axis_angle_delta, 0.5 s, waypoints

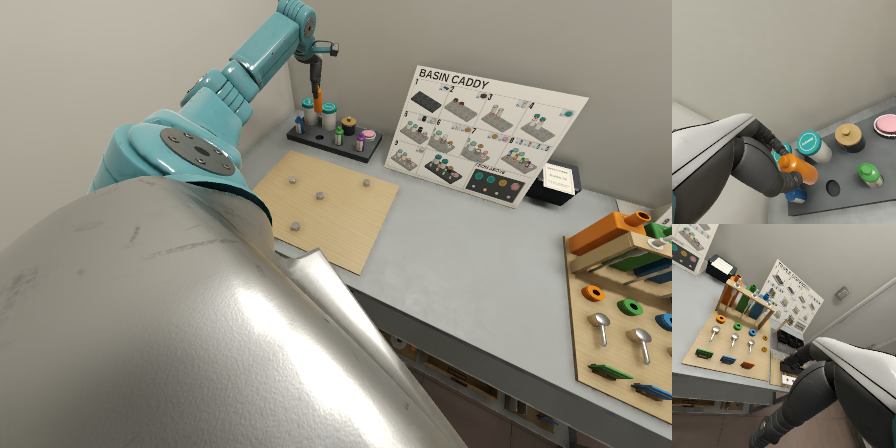R 461 -391 261, 0 -1 -100, 100 0 0, 96, tips 15 -12 123, 21 106 124, 4 106 125. L 479 717 191, 0 0 -100, -64 -77 -1, 14, tips 16 -27 124, 15 -67 125, 7 -45 63. Base. Camera 106 59 538, 32 47 -82, 83 -56 0

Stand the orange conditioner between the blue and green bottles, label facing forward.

right position: 0.0 0.0 0.0
left position: -0.2 -0.2 -6.2; rotation: -0.01 0.00 1.00 16.0; gripper: 0.0; thumb: 0.1 -0.9 -0.2; index: 0.1 0.9 -0.2; middle: 0.0 0.0 0.0
base: 0.0 0.0 0.0
